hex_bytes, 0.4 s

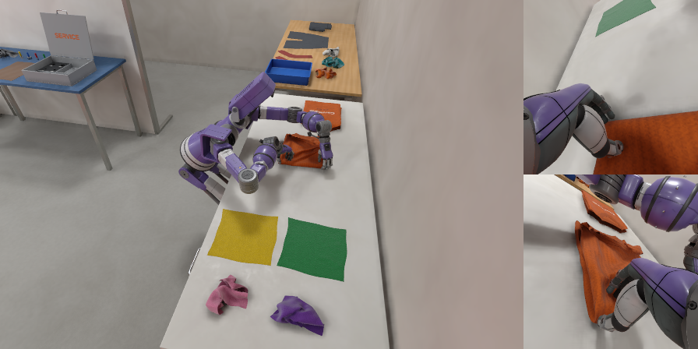R 151 1127 1432, 8 99 7, 75 -10 65, 42, tips 15 18 125, 21 75 126, 3 75 126, -12 76 122. L 372 1127 1395, -5 99 15, -29 -15 94, 41, tips 15 -19 124, 21 -75 125, 4 -75 125, -13 -75 121. Base. Camera 1956, 1 66 75, 100 -2 0

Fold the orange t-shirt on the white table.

8007F78158008008008FF8008008008008008008008008008008008007FC7FC81180080080091D800800800800800800800800800800800800800800800
